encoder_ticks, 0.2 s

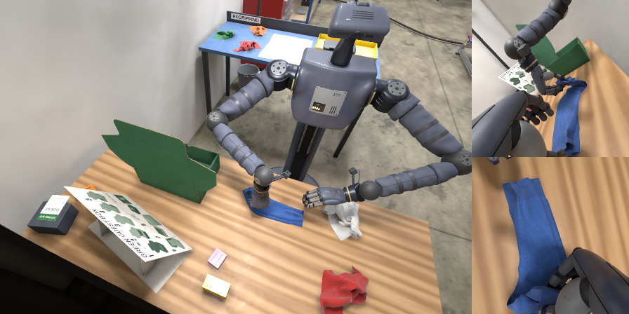R joints 63 39 -81 97 69 -85 23, 451 -179 48, -51 -35 -78, 64 44 -62, 6, tips 10 17 124, 20 33 116, 5 42 120, -12 47 122, -28 49 110. L joints 67 53 -100 113 109 -12 -48, 430 46 92, 10 -41 -91, -23 88 -42, 56, tips 15 -12 124, 21 -83 125, 4 -83 125, -13 -83 122, -28 -84 109. Torso joints 724. Base. Camera 1003 -134 962, -62 -18 -76, -30 95 2
2765,2496,1124,3155,2833,1077,2308,6,10,17,124,20,33,116,5,42,120,-12,47,122,-28,49,110,2808,2652,913,3337,3294,1910,1496,56,15,-12,124,21,-83,125,4,-83,125,-13,-83,122,-28,-84,109,724,0,0,2048

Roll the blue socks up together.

2775,2520,1126,3190,2825,1111,2319,6,10,16,124,19,33,115,5,42,120,-12,47,122,-28,48,110,2807,2652,914,3336,3295,1909,1495,56,15,-12,124,21,-84,125,4,-83,125,-13,-83,122,-28,-85,109,724,0,0,2048
